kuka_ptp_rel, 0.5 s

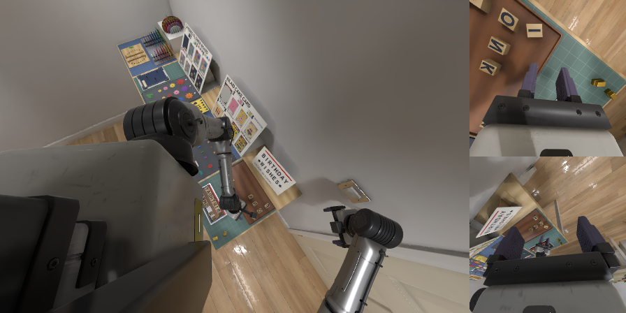R joints 48 6 -56 84 43 -107 58, 517 8 1169, 0 0 -100, 0 -100 0, 94. L joints 16 35 -95 102 -8 -51 -121, 203 87 884, 32 -28 -91, -65 -76 0, 35. Torso joints 732. Base. Head 85 68. Camera 165 57 1776, 3 37 -93, 100 -9 0

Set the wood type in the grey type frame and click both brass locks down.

L: PTP_REL {A1 3.52, A2 -5.87, A3 4.33, A4 -7.72, A5 6.19, A6 -0.76, A7 2.42}
